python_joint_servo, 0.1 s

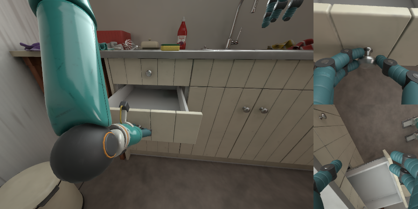R joints 122 71 -74 83 103 -102 -118, 569 -264 996, -1 -1 -100, -93 36 1, 79, tips 0 -48 146, 12 48 147, -12 47 147. L joints 117 22 -142 123 -165 90 73, 461 111 669, 81 0 -58, -1 -100 -1, 21, tips 0 24 144, 12 -10 146, -12 -18 146. Torso joints 376. Base. Head 6 29. Camera 185 9 926, 87 9 -48, 10 -99 0
right.servo_j([2.134, 1.235, -1.300, 1.441, 1.804, -1.777, -2.062])
right.gripper.move(0.079)
right.move_thumb(0.000, -0.048, 0.146)
right.move_index(0.012, 0.048, 0.147)
right.move_middle(-0.012, 0.047, 0.147)
left.servo_j([2.041, 0.383, -2.484, 2.140, -2.879, 1.571, 1.267])
left.gripper.move(0.021)
left.move_thumb(0.000, 0.024, 0.144)
left.move_index(0.012, -0.010, 0.146)
left.move_middle(-0.012, -0.018, 0.146)
torso.move(0.376)
base.move(0.000, 0.000, 0.000)
head.move(0.101, 0.499)

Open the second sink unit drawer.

right.servo_j([2.134, 1.236, -1.300, 1.444, 1.805, -1.777, -2.060])
right.gripper.move(0.078)
right.move_middle(-0.012, 0.048, 0.147)
left.servo_j([2.032, 0.377, -2.481, 2.160, -2.875, 1.605, 1.274])
left.gripper.move(0.007)
left.move_thumb(0.000, -0.008, 0.129)
left.move_index(0.012, 0.014, 0.133)
left.move_middle(-0.012, 0.010, 0.134)
head.move(0.102, 0.499)
